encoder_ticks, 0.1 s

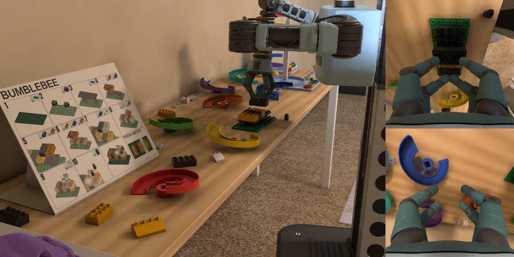R joints 128 105 -109 132 -85 109 119, 308 -395 189, 2 1 -100, 0 100 1, 40, tips 18 -28 131, 19 28 131, -19 27 131, -19 -27 131. L joints 90 2 -94 105 -91 95 -95, 316 -55 100, 4 14 -99, -95 31 0, 34, tips 18 24 131, 19 -26 132, -19 -7 126, -19 6 126. Torso joints 571. Base. Camera 231 1601 492, 18 -94 -30, -98 -19 0
3506,3245,813,3546,1084,3288,3402,40,18,-28,131,19,28,131,-19,27,131,-19,-27,131,3074,2071,982,3242,1008,3128,965,34,18,24,131,19,-26,132,-19,-7,126,-19,6,126,571,0,0,2048

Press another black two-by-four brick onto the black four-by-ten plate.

3506,3245,813,3545,1084,3288,3402,39,18,-28,131,19,28,131,-19,27,131,-19,-27,131,3073,2073,982,3244,1007,3126,966,19,18,10,126,19,-2,123,-19,-3,124,-19,1,124,571,0,0,2048
